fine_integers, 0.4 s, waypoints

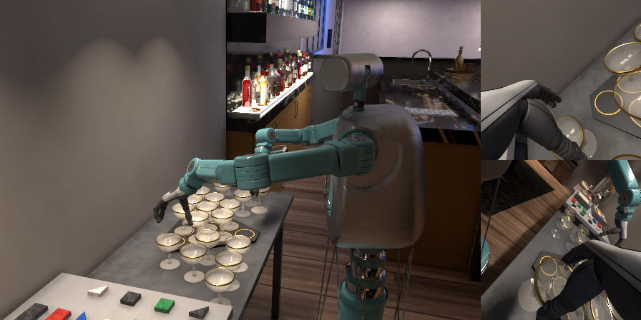R 439 -125 160, 0 0 -100, 12 99 0, 81, tips 15 -2 125, 21 94 126, 4 94 125. L 650 226 155, -1 0 -100, -100 -1 1, 96, tips 15 9 124, 21 -103 125, 4 -103 125. Base. Camera 81 1377 783, 27 -91 -31, -96 -28 1
43922,-12537,15992,1826,31315,-48,8100,1504,-221,12523,2079,9404,12588,427,9354,12546,64975,22648,15508,22239,-22082,-13,9600,1500,927,12394,2119,-10277,12497,361,-10290,12540,0,0,0

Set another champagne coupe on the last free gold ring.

45358,-2945,15847,342,31368,49,6605,1505,830,12690,2035,8622,12669,440,8961,12539,65721,26265,14041,22142,-22179,-13,9600,1508,950,12408,2114,-10227,12504,365,-10312,12538,19,1,0
